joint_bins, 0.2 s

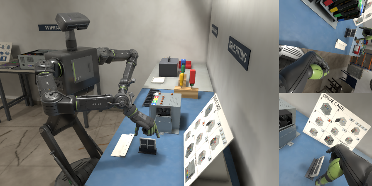R joints 75 33 -80 77 67 -52 29, 623 -111 109, -3 13 -99, 94 35 1, 66, tips 15 -8 124, 15 102 125, 6 43 74, -10 40 66, -22 39 60. L joints 47 81 -100 138 -146 2 -29, 257 96 112, -1 -100 4, -53 4 85, 0, tips 15 -44 124, 21 -54 126, 4 -51 125, -13 -51 121, -28 -53 109. Torso joints 420. Base. Camera 1088 -865 676, -52 77 -37, 84 55 -3

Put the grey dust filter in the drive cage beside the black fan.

126 127 128 127 127 130 128 174 128 128 128 128 128 128 128 128 128 128 128 128 128 128 128 128 128 128 128 128 128 128 0 128 128 128 128 128 128 128 128 128 128 128 128 128 128 128 128 128 128 128
